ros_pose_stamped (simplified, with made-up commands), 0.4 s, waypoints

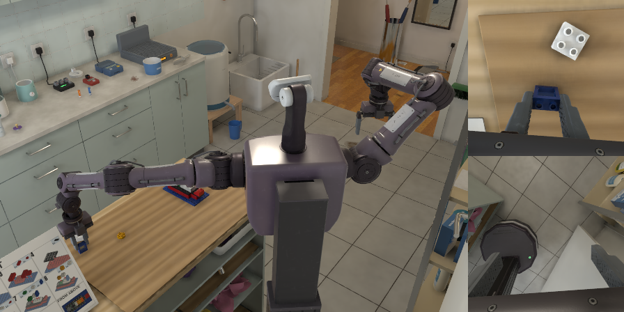R 421 -379 335, 0 0 -100, 0 -100 0, 110. L 171 753 47, 0 0 -100, 65 -76 0, 31. Base. Camera -1078 221 1270, 82 -3 -56, -5 -100 -2
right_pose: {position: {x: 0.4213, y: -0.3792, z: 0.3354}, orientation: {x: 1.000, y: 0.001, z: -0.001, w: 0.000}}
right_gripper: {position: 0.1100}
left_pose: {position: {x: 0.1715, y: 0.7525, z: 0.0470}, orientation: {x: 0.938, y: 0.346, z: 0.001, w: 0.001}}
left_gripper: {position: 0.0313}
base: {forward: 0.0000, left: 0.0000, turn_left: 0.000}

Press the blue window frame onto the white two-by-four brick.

right_pose: {position: {x: 0.4216, y: -0.3793, z: 0.3354}, orientation: {x: 1.000, y: 0.001, z: -0.001, w: 0.000}}
left_pose: {position: {x: 0.1715, y: 0.7528, z: 0.0463}, orientation: {x: 0.938, y: 0.346, z: 0.001, w: 0.001}}
left_gripper: {position: 0.0000}
